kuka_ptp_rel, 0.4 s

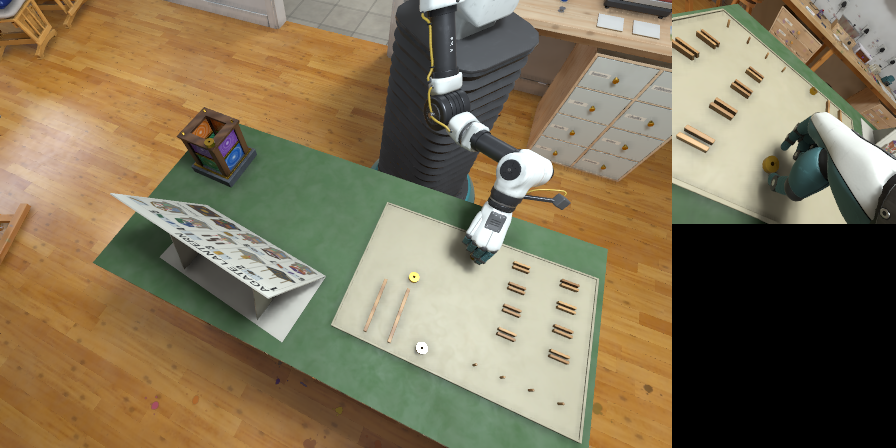R joints 27 5 82 -25 -85 51, 545 -352 52, 0 0 -100, 57 -82 0, 22, tips 15 21 125, 15 73 125, 6 43 74, -10 40 66, -22 39 59. Torso joints 352. Base. Camera 674 -799 823, -43 20 -88, 48 88 -4

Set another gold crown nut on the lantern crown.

PTP_REL {A1 -0.43, A2 -0.14, A3 -0.93, A4 -0.20, A5 1.20, A6 0.63}
